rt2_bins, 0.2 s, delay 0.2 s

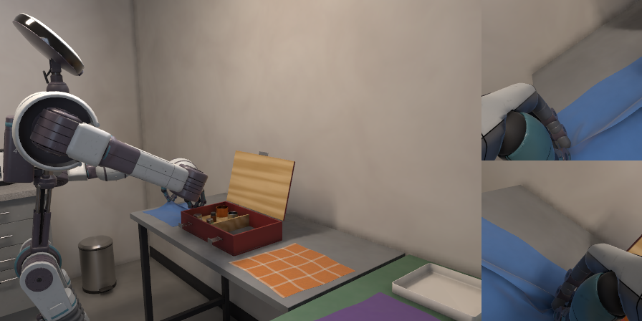R 628 322 891, 0 0 -100, 99 16 0, 0, tips 21 53 150, 31 65 153, 6 67 153. L 590 578 891, 0 1 -100, -99 -16 0, 0, tips 22 -50 151, 29 -68 153, 6 -67 152. Base. Camera -75 -1516 1493, 46 87 -18, 88 -47 -3

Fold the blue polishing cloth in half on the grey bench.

0 146 132 153 128 128 128 255 128 128 128 128 128 128 128 128 128 146 131 153 128 128 128 255 128 127 128 128 128 128 128 129 128 128 128 128
